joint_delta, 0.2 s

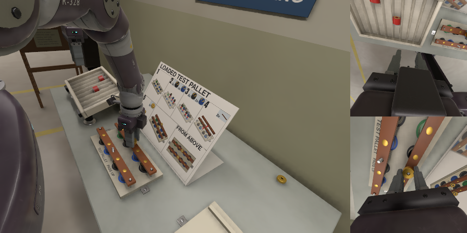R joints -44 54 27 67 0 32 100, 391 132 66, 0 -1 -100, 82 57 -1, 29. L joints 44 6 37 94 0 42 -44, 320 441 265, 1 0 -100, 0 -100 0, 40. Torso joints 853. Base. Camera 192 -302 514, 54 61 -57, 79 -60 11

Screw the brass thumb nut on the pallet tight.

R501504497492494504800496 L499502500498500501501500
